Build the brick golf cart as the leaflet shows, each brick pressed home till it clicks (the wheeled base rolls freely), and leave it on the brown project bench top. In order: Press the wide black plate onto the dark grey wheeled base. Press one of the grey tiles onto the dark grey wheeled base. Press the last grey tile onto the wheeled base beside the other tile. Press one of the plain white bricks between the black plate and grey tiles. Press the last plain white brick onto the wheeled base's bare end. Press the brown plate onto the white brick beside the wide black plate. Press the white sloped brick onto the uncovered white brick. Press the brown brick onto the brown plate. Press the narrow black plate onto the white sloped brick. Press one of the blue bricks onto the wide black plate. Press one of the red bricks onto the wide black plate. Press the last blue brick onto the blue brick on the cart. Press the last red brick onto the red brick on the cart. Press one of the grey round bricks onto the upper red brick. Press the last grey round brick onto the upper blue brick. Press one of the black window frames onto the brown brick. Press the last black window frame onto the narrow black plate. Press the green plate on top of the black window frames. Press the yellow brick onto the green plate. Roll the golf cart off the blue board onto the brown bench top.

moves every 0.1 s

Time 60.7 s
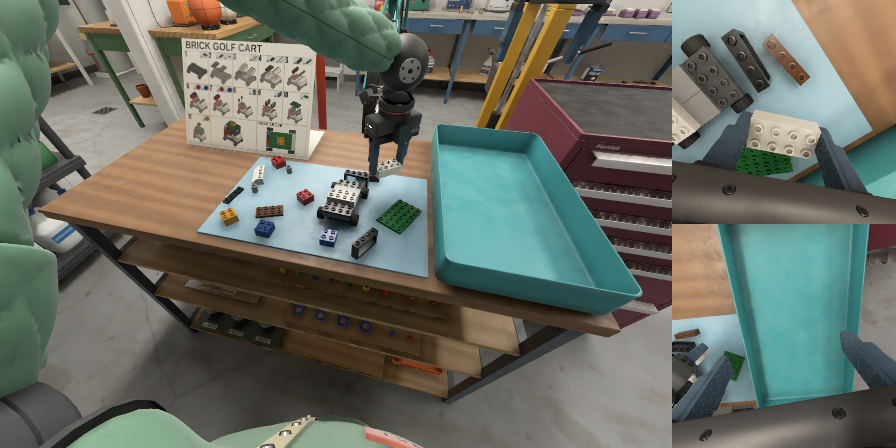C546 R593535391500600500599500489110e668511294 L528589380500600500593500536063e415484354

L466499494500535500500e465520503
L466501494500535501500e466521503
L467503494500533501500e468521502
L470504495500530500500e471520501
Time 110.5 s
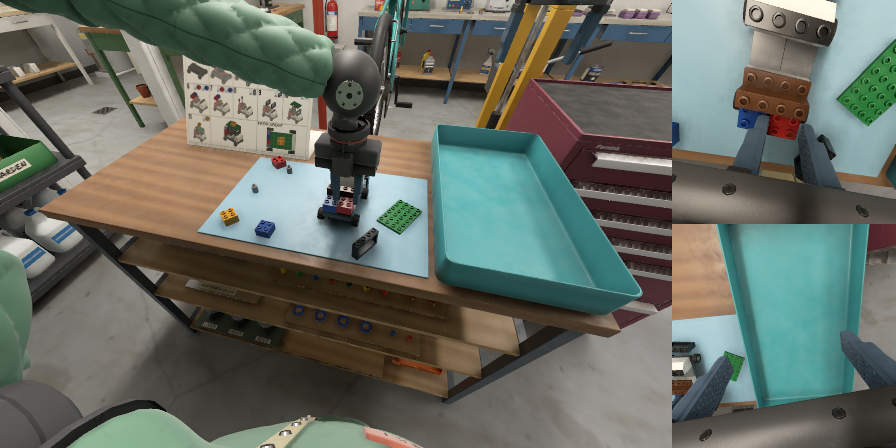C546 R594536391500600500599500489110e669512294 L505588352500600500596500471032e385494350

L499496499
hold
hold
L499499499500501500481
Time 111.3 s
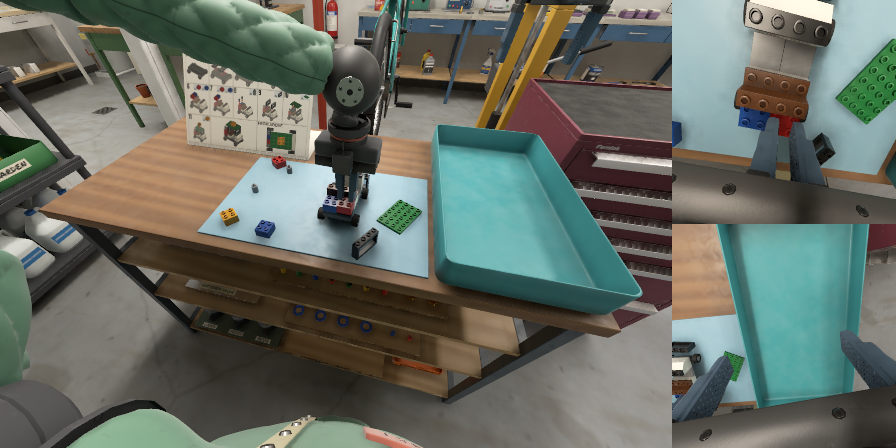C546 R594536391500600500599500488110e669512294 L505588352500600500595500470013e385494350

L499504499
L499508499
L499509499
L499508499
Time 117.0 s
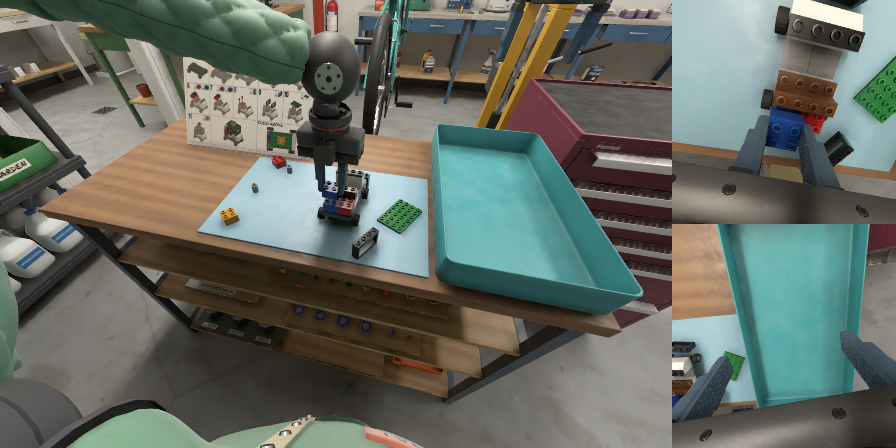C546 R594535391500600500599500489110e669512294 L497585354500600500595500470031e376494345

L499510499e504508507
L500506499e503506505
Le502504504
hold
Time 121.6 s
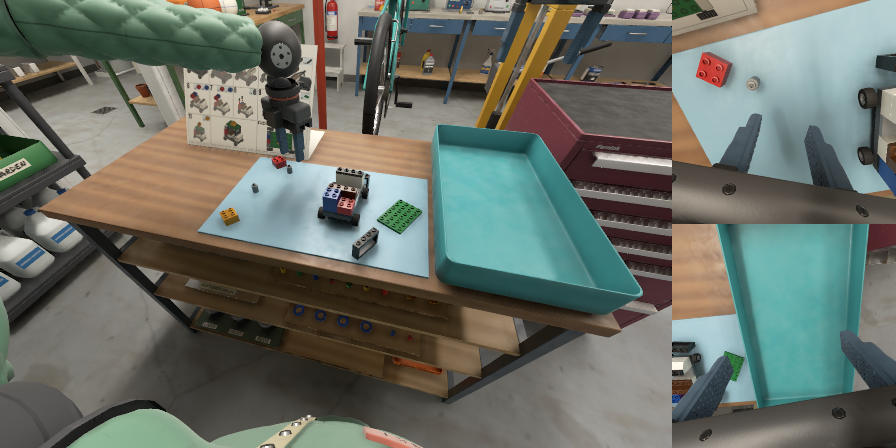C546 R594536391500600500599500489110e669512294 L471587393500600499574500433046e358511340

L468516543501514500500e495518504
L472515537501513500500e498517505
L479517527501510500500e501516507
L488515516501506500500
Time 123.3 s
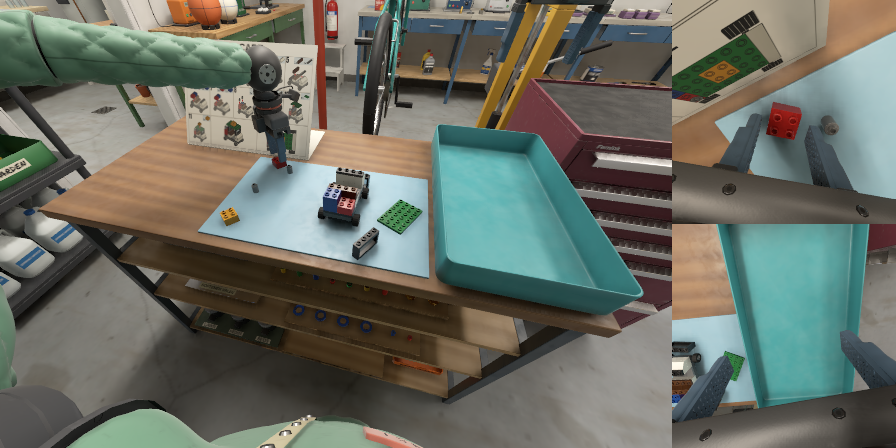C546 R594536390500600500599500489110e669512293 L459599411500600500559500419046e355519341

L500504499500500500460
L499501499500500500460
L499500499500500500460
L500499499500500500475
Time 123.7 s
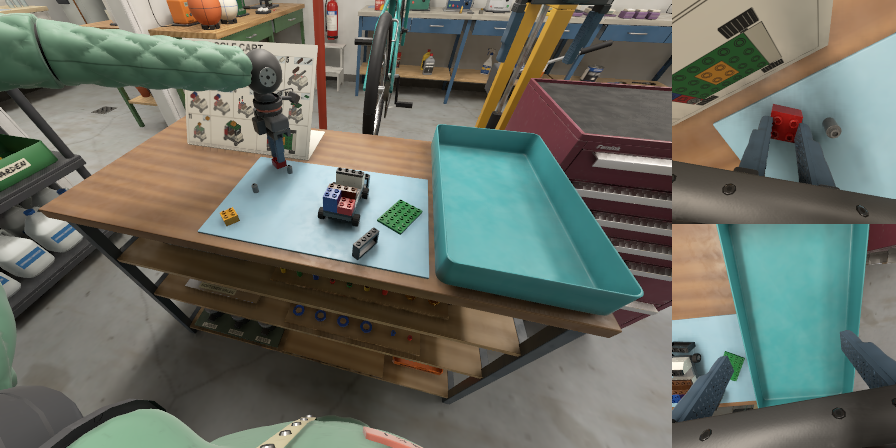C546 R594536390500600500599500489110e669512293 L458600411500600500559500419025e355520341

L500497499
L500485499
L501472497e505489500
L506468490500497500500
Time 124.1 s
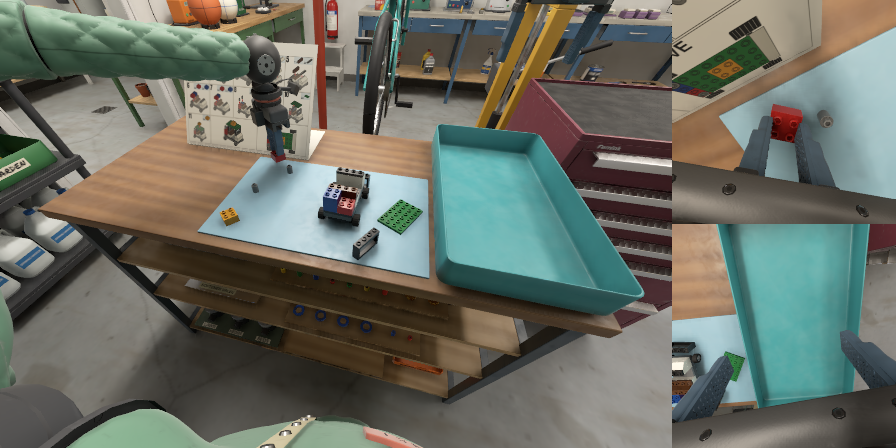C547 R594536390500600500599500488110e669512293 L459593410500600500559500419025e355517340

L515472480500494500500
L526476467500490500500
L535476456500487500500e515480504
L538477451500485500500
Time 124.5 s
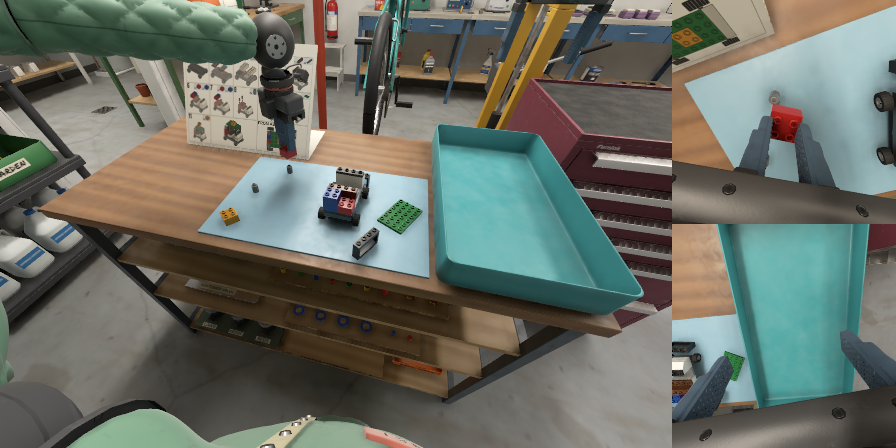C547 R594536390500600500599500489110e669512293 L471583395500600500571500430025e358510339

L539478450500485500500
L539480450499485500500e524479508
L539483450499485500500e527477508
L539489450499485499500e530478509
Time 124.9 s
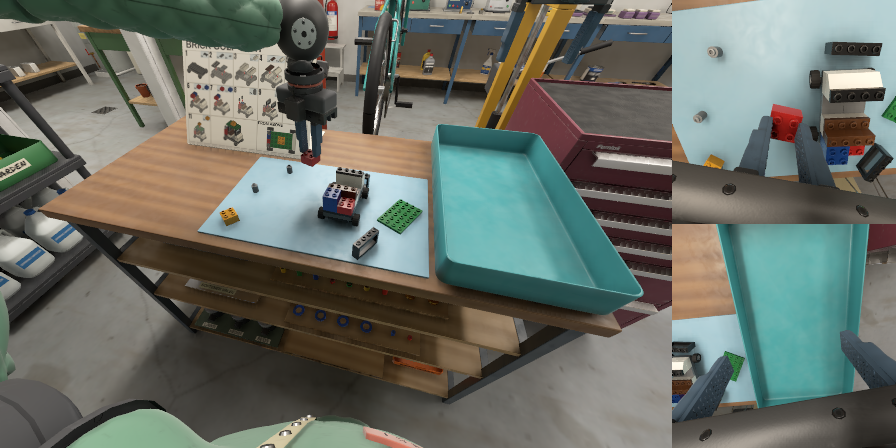C546 R594535391500600500599500488110e669511294 L487575374499600501585501448025e366499341

L539496451500485499500
L537501452500485500500
L533503456499486500500
L526503466499490499500e528489509
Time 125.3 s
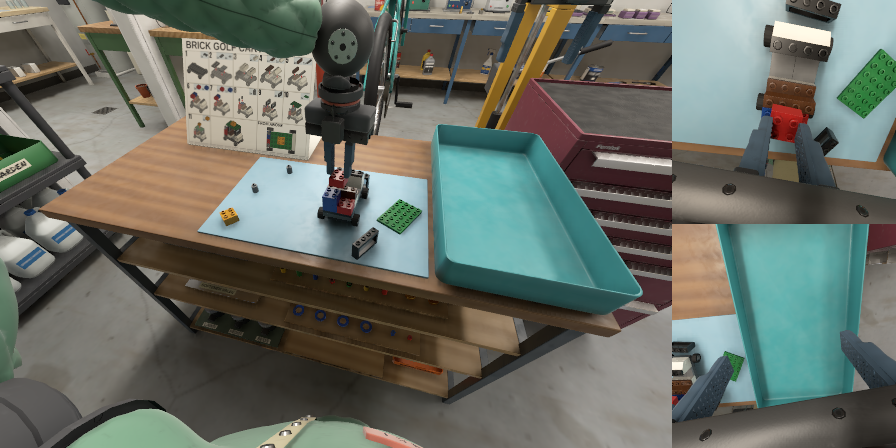C546 R594536391500600500599500489110e669512294 L503576355499600500594501467025e380490344

L516504478500494499500
L507509489500497499500
L501514496
L499515499
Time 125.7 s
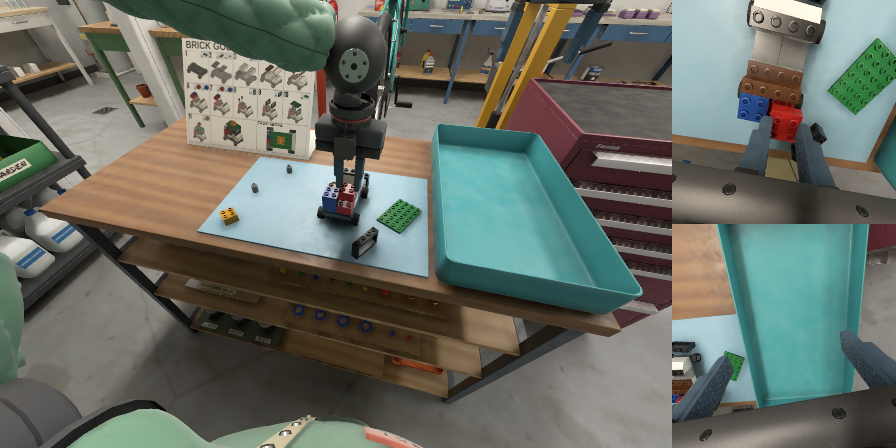C546 R594535391500600500599500489110e668511294 L506580351500600500596500471025e385489346

L499513500
L499507499
hold
hold
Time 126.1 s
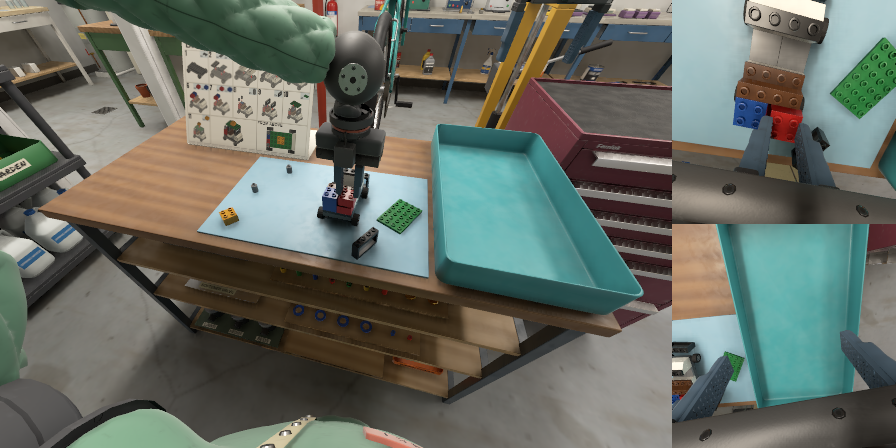C546 R594535391500600500599500488110e669511294 L506584351500600500596500470025e385491348

hold
hold
hold
L499499500
L498499500
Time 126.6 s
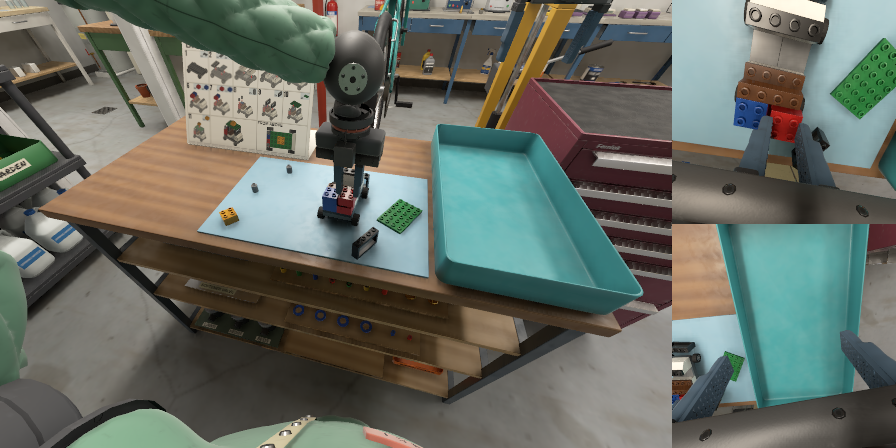C546 R594535391500600500599500489110e669511294 L506584352500600500596500470025e385491348

hold
hold
hold
L498499501
L497500503
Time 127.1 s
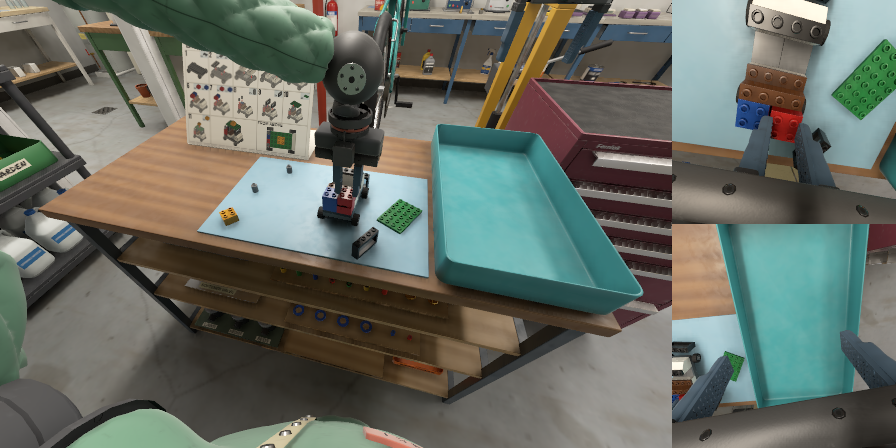C546 R594535391500600500599500489110e669511294 L505584352500600500596500470025e385491348

hold
L498500500
L499501499
L499503499
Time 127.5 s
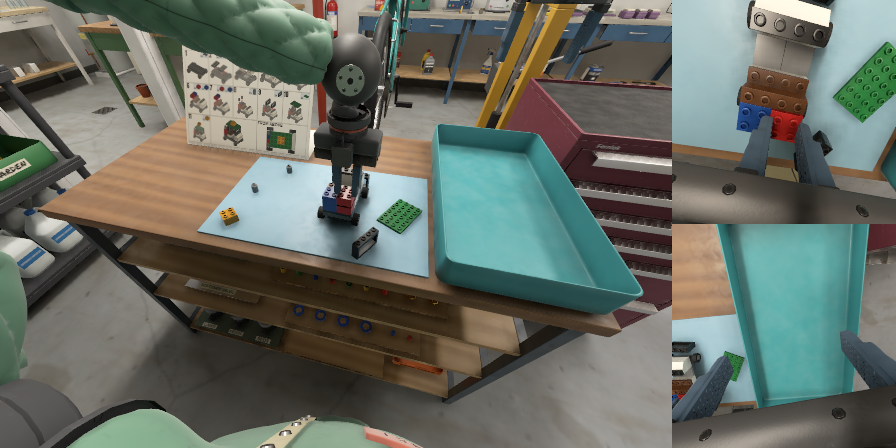C546 R594535391500600500599500489110e669511294 L505585353500600500596500470025e384491348

hold
hold
L499500499
hold
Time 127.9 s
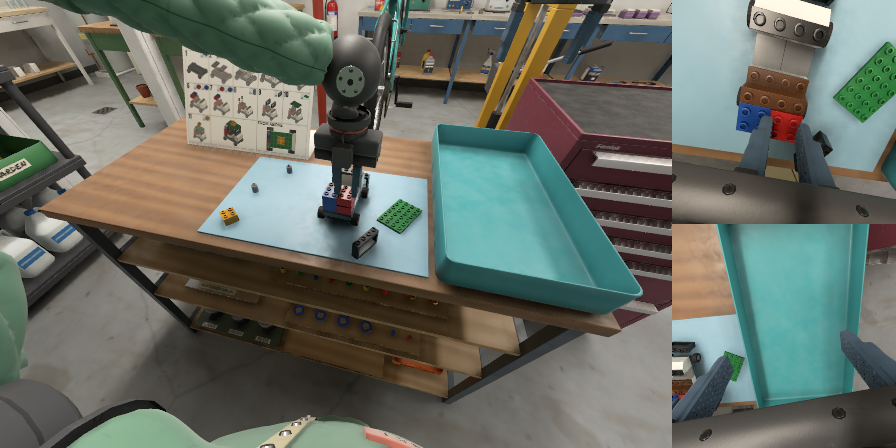C546 R594535391500600500599500488110e669511294 L505585353500600500596500470025e384492348

hold
L499499499
L499498499500500500510
L499498499500500500507
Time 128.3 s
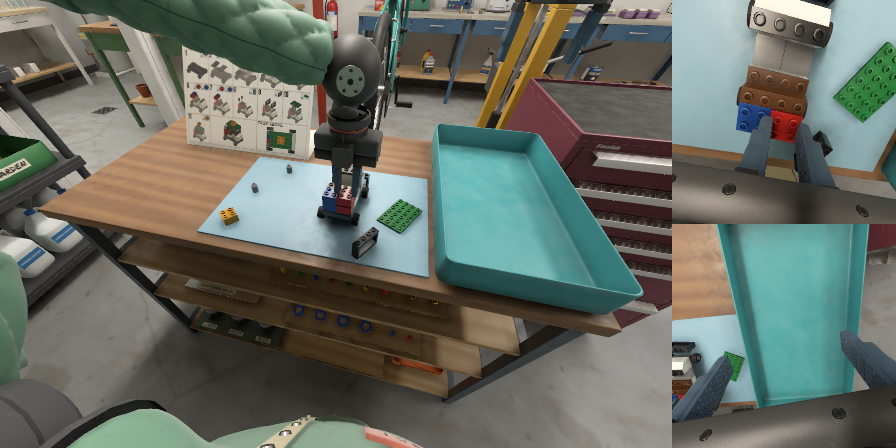C546 R594535391500600500599500489110e669511294 L505585353500600500596500470025e384492348

hold
hold
hold
L499496499e502499501
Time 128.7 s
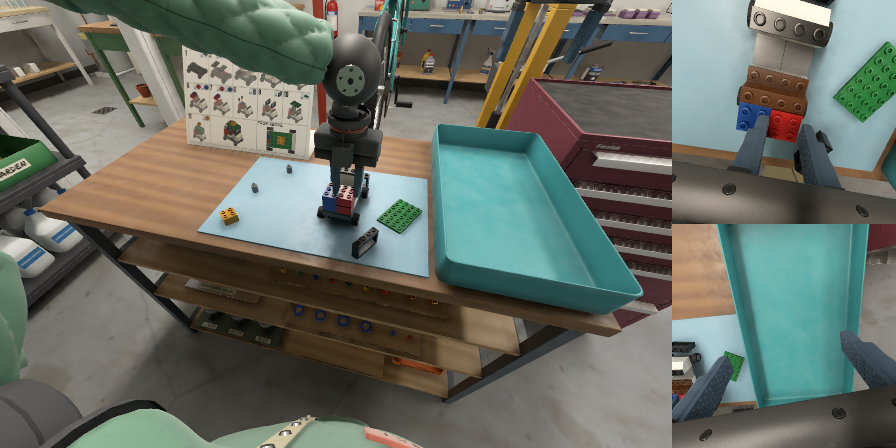C546 R594535391500600500599500489110e669511294 L505584353500600500596500470032e384492348

L499493499
L499493499
hold
hold
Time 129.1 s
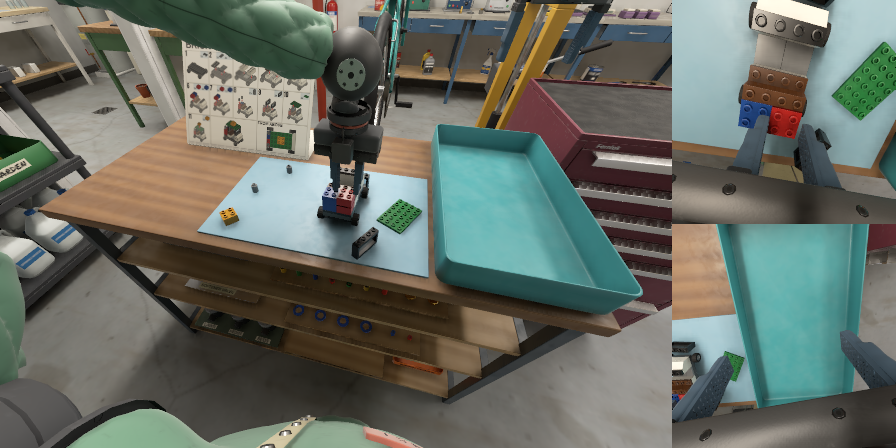C546 R594535391500600500599500488110e669511294 L505583353500600500596500470032e384490347

L499499499500501500481
hold
hold
hold
hold
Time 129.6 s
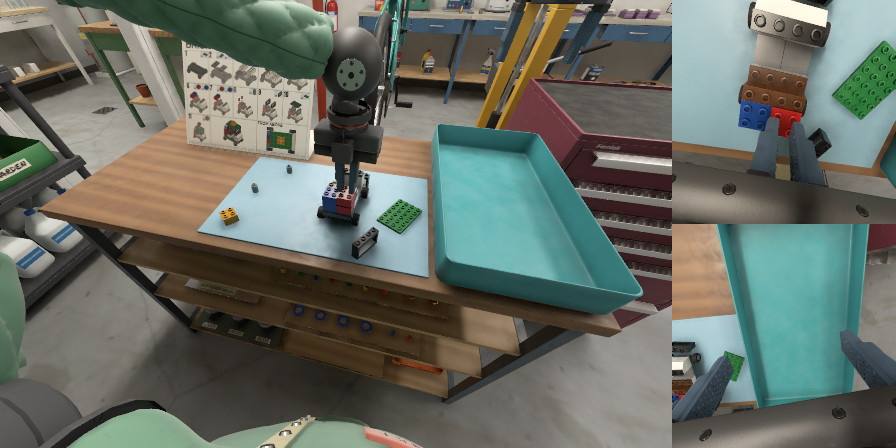C546 R594535391500600500599500489110e669511294 L505583353500600500595500470013e384490347

L499503499
L499508499
L499510499
L499508499
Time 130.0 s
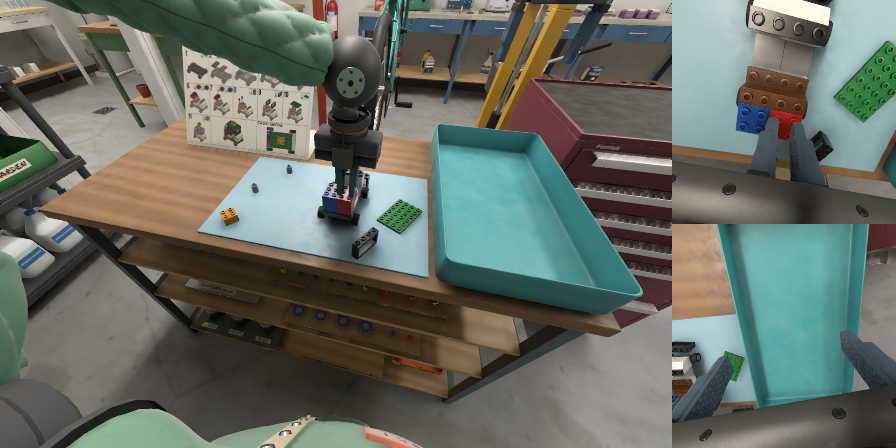C546 R594535391500600500599500488110e669511294 L505585353500600500595500470013e385491348

L499504499
L499500499
L499499499
hold
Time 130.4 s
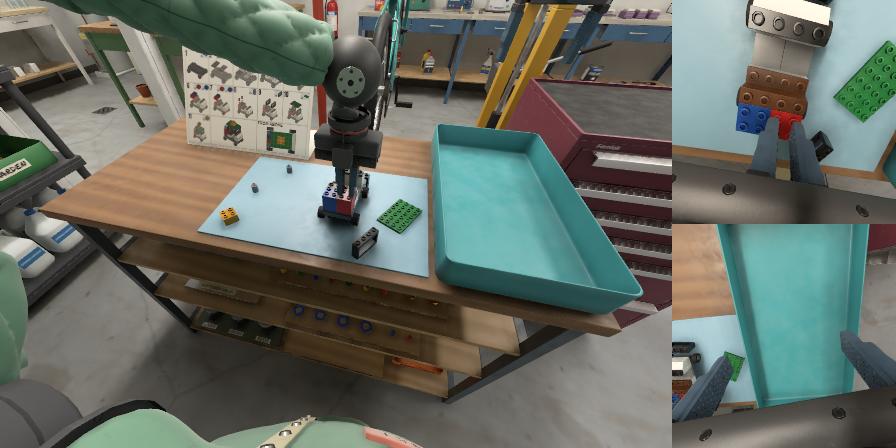C546 R594536391500600500599500488110e669512294 L505585353500600500595500470013e385492348

hold
hold
hold
hold
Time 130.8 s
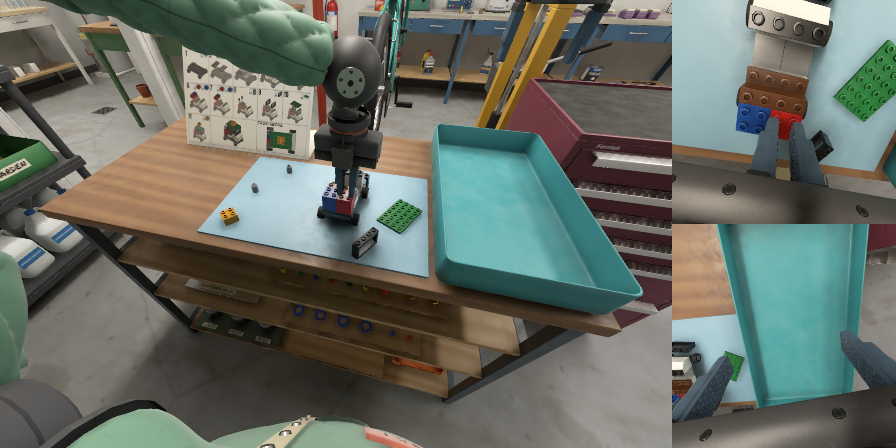C546 R594535391500600500599500489110e669511294 L505585352500600500595500470013e385492348

hold
L499493499
L498488501
L492488508500499500500e493500497
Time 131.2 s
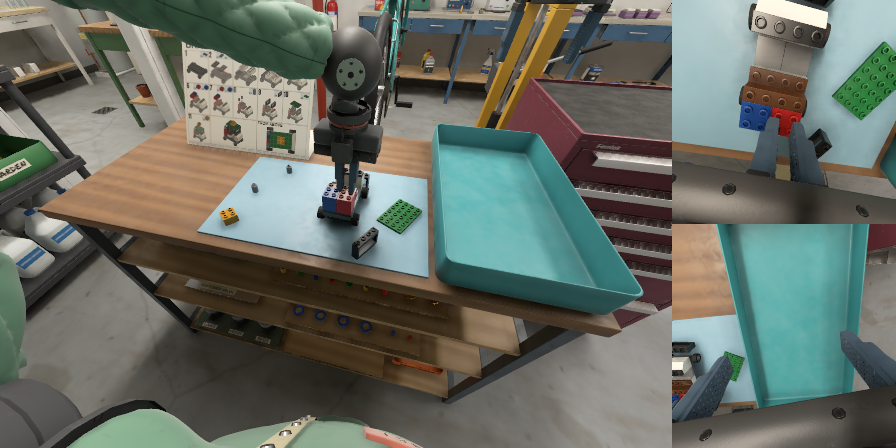C546 R594535391500600500599500489110e669511294 L504582353500600500595500470013e384491347

L484492518500497500523e486504496
L473494531500496499500e477511494
L465495543500495500500e472516493
L460497548500495500500e472518493
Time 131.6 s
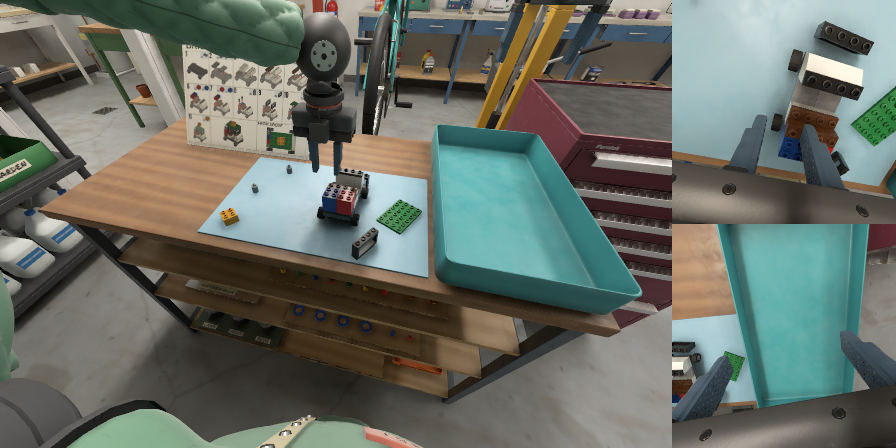C546 R594536391500600500599500489110e669511294 L492580368500600499597500476036e374494343

L462499547501495500500e477517494
L462507547501494500500e481519497
L462517547500494500500e485522501
L464522546500495500500e489523504
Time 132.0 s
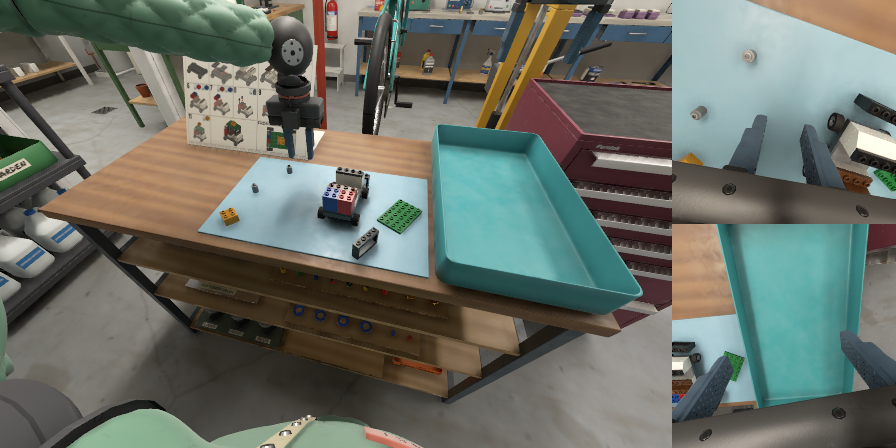C546 R594536391500600500599500488110e669512294 L477585389500600499599499484036e364501340

L465525543501495501500e491522505
L473526532e496520507
L483524520501498500500e500516508
L493515508
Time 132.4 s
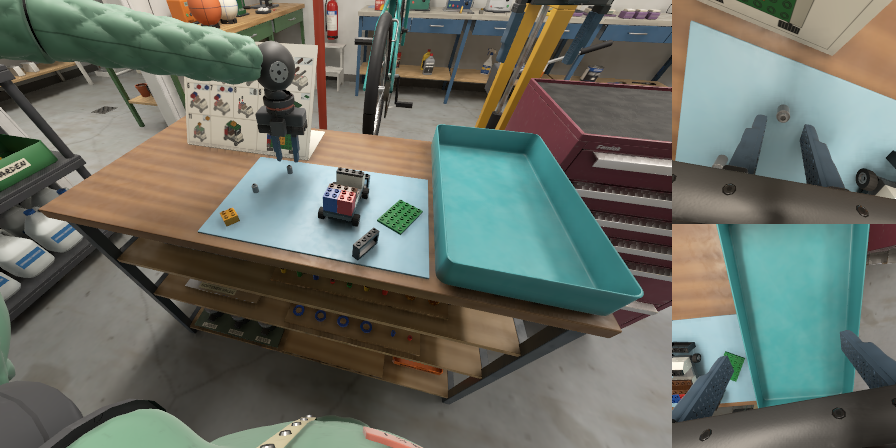C547 R594536390500600500599500489110e669512293 L467596401500600499599500488036e360509341

L498505501
hold
hold
hold
hold
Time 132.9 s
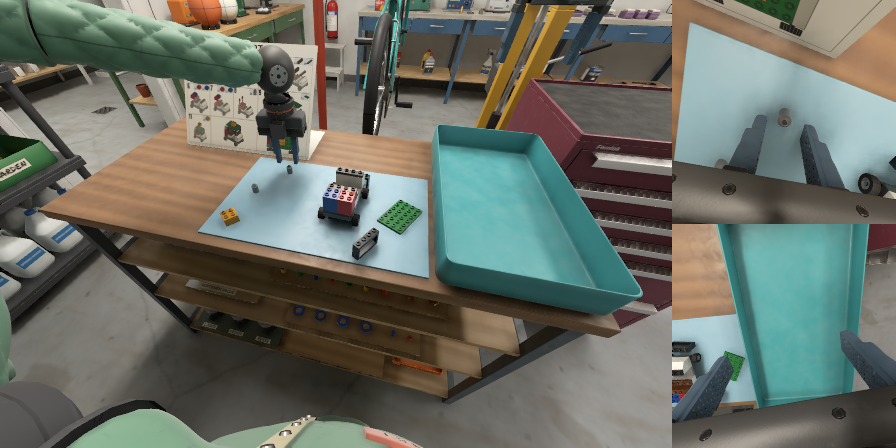C546 R594536391500600500599500488110e669512293 L467597401500600500599500488036e360510341

hold
L500498499
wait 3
L500509499
L499518499
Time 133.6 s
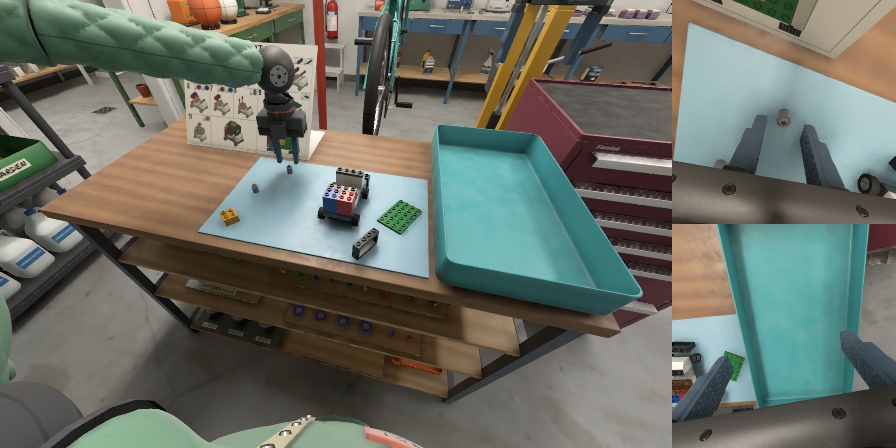C546 R594536391500600500599500489110e669512294 L467598401500600500599500488036e360510342

L499517499
L499510499500500500464
hold
hold
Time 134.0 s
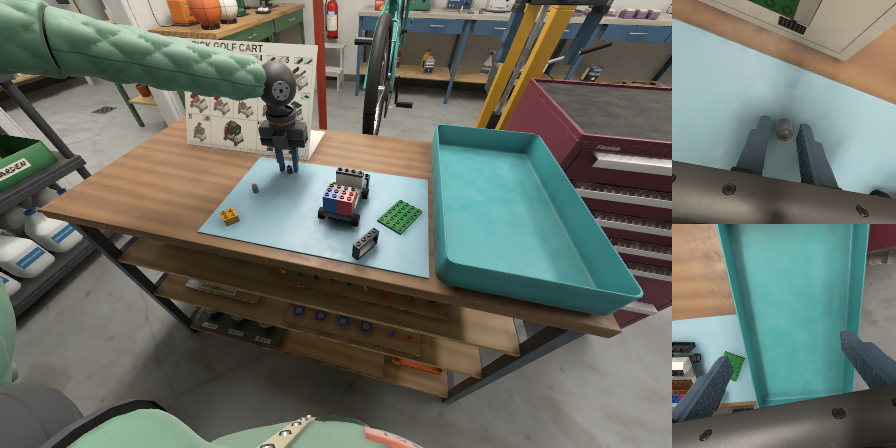C547 R594536390500600500599500489110e669512293 L467604401500600500599500488017e360513343

hold
L500498499
L500493499
L501486498e505494501
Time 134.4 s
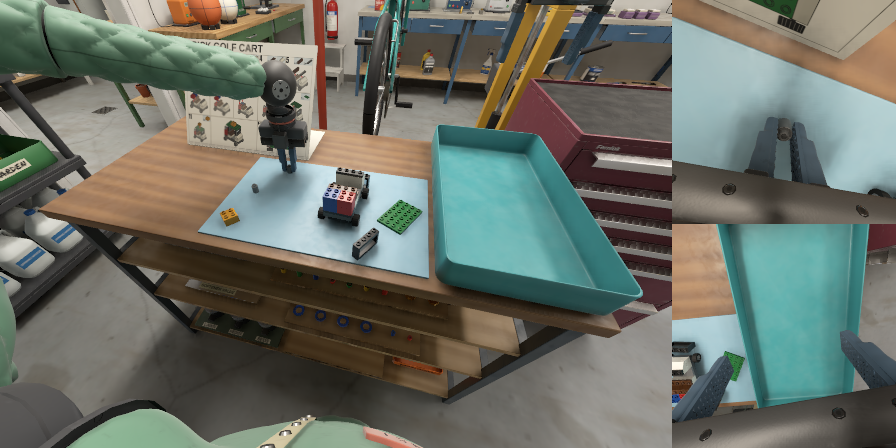C547 R594536390500600500599500488110e669512293 L467603401500600500599500488015e360512343

L506475490
L515466479500502500500
L526462465500504500500
L534464454500505500500e518478502
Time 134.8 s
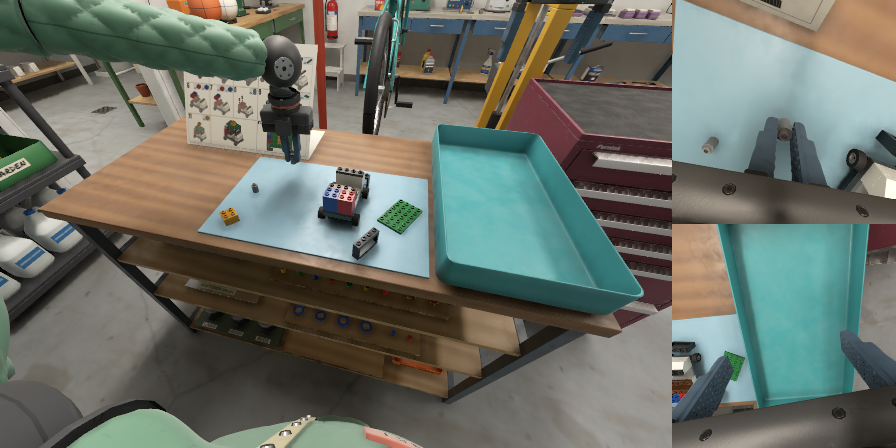C547 R594535390500600500599500489110e669512293 L474590393500600500599500485015e362505341

L538466450500505500500e522476504
L540469448499505500500e525477506
L540481447499505500500e529482510
L539494447499506499500e532488513
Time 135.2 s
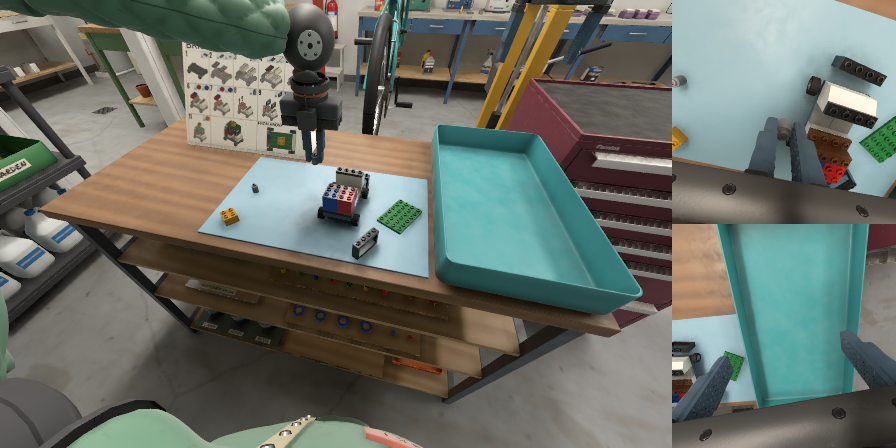C546 R594536391500600500599500489110e669512294 L490578372499600500598501478015e371494341

L538501449499506499500e533489514
L533503455500505499500
L525505465500503500500
L516506477499502500500
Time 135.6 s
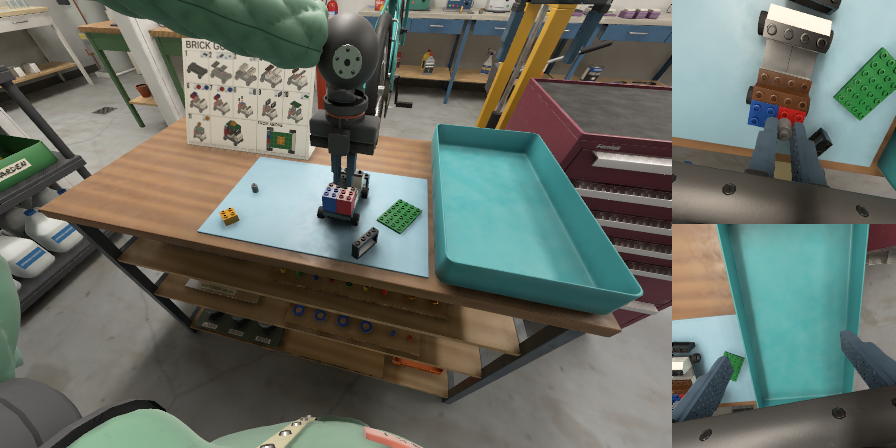C546 R594535391500600500599500488110e669512294 L504580353499600501596501471015e383489346

L507506489499501499500
L501506496
hold
hold
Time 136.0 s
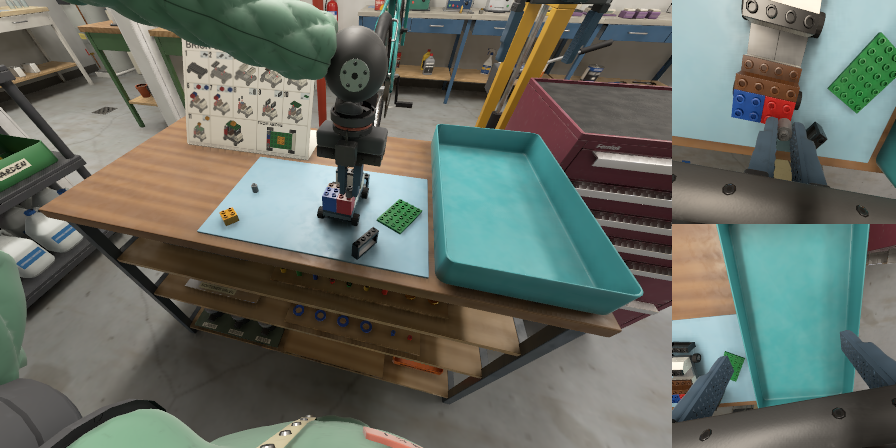C546 R594535391500600500599500489110e669511294 L506582350500600500595500470015e386490347

hold
hold
L499500499
L498501499
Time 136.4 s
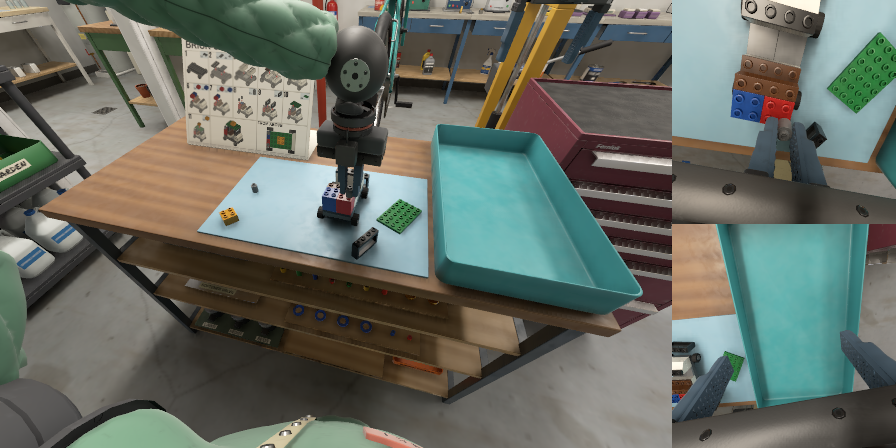C546 R594535391500600500599500488110e669512294 L506582350500600500595500470015e386490347

L498503499
L499505499
L499505499
L499504499
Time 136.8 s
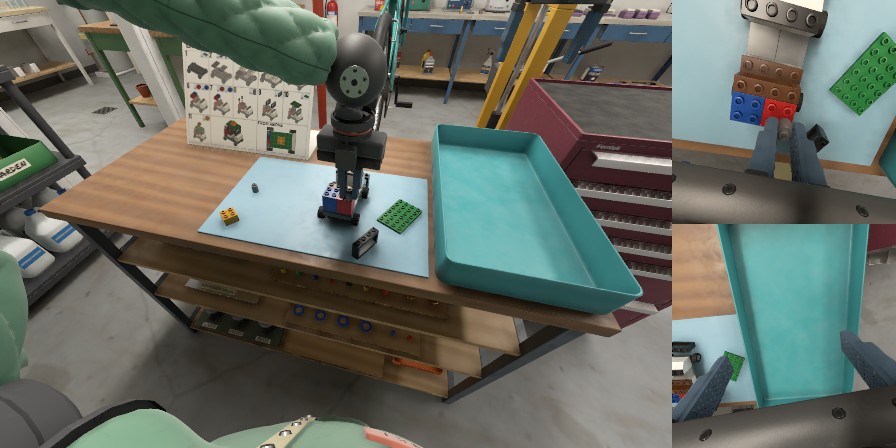C546 R594535391500600500599500489110e669512294 L506584350500600500595500470015e386491348

L499501499
L499500499
L500499499
hold
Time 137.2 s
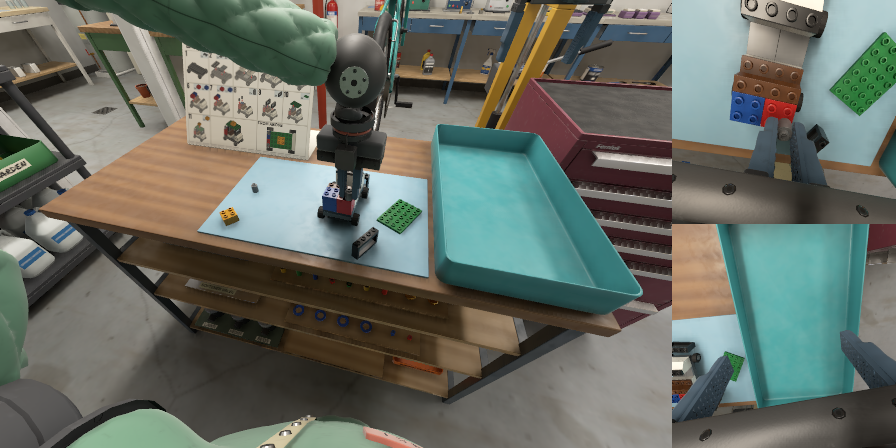C546 R594536391500600500599500488110e669512294 L506584350500600500595500470015e386491348

hold
hold
L499499499500500500510
hold
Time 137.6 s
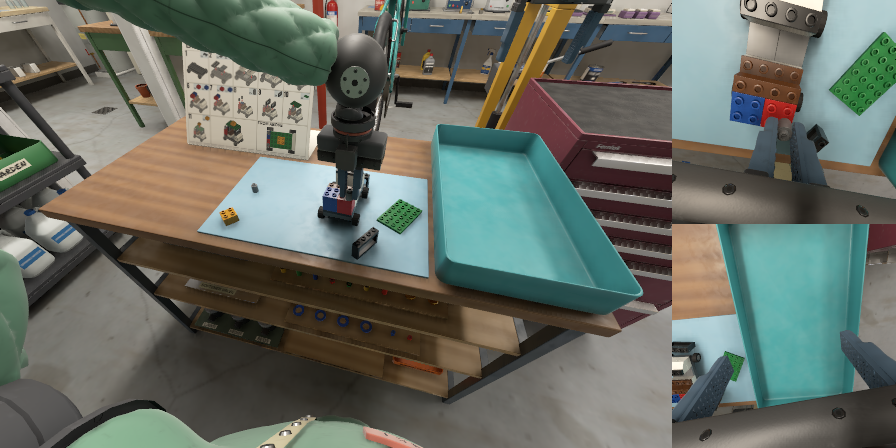C546 R594535391500600500599500489110e669511294 L506584350500600500595500470015e386491348

L499499499
hold
hold
hold
L499493499e501498500
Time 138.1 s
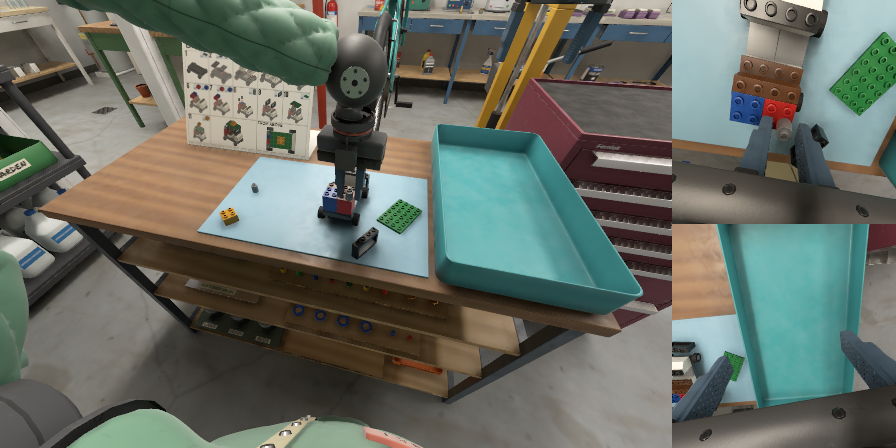C546 R594535391500600500599500488110e669511294 L506584350500600500595500470025e386491348

L499483499e500494497
L494479501
L486484506501499500500
L473491512500498500511
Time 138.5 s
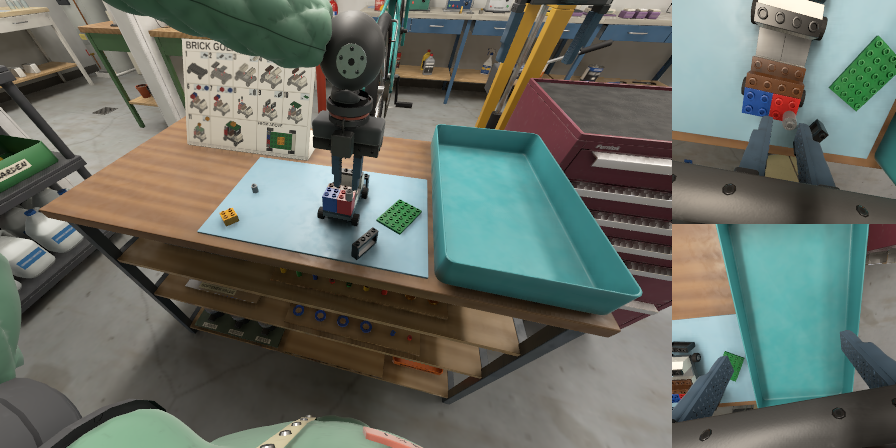C546 R594536391500600500599500489110e669512294 L504578351500600500596500471025e382488345

L460493519500496500500e463513486
L453497523500495500500e458516483
L452504523500496500500e460520484
L451511524500496500500e462524485
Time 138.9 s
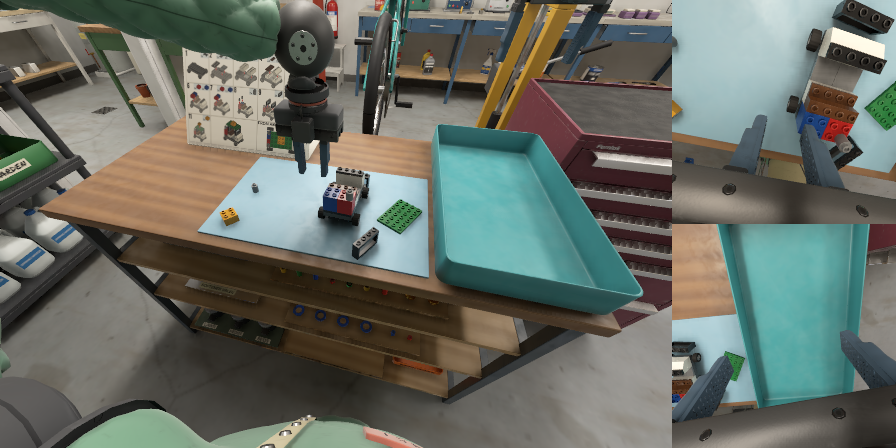C546 R594535391500600500599500489110e669511294 L486577361500600500597500476036e365494337

L452514524500496500500e464524485
L451516524500495500500e466524484
L450518524501495501500
L452519523501496501500
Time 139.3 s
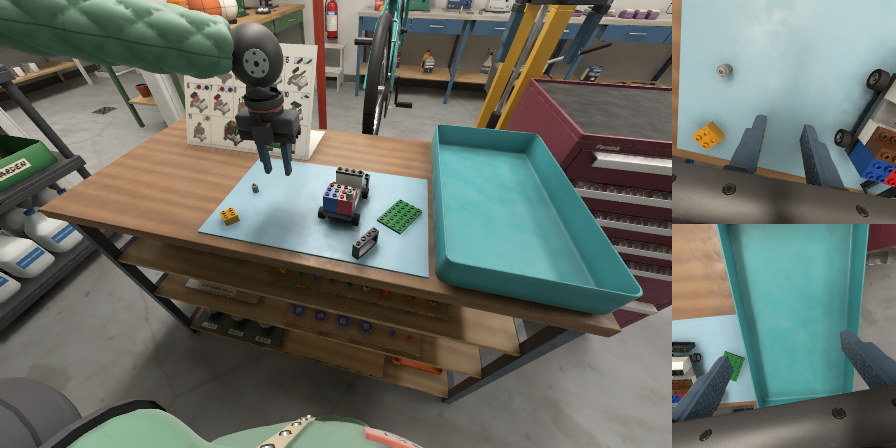C546 R594536391500600500599500489110e669512294 L465585371500600500599500483036e349505328

L454520522500496500500e477524487
L462521518500496500500
L474521513
L486516507501499501500
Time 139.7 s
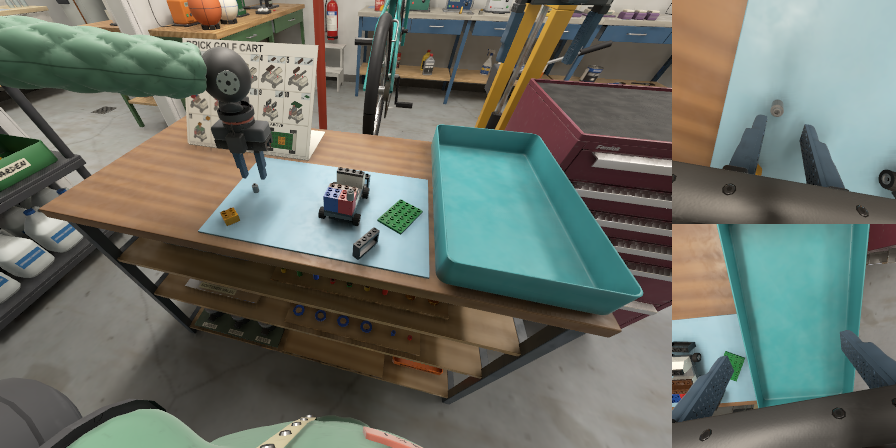C546 R594535391500600500599500489110e670512294 L449594380501600499599499488036e339514322

L495507502
hold
hold
hold
